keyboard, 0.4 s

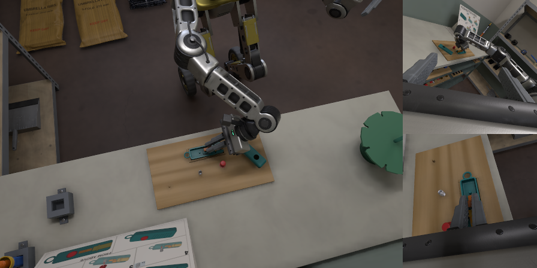R 41 814 252, -72 67 -17, -23 0 97, 8. L 438 578 627, -66 13 -74, -72 -39 58, 110. Camera 869, 2 94 34, 100 -2 0

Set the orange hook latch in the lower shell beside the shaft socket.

R> f6 k1 x2
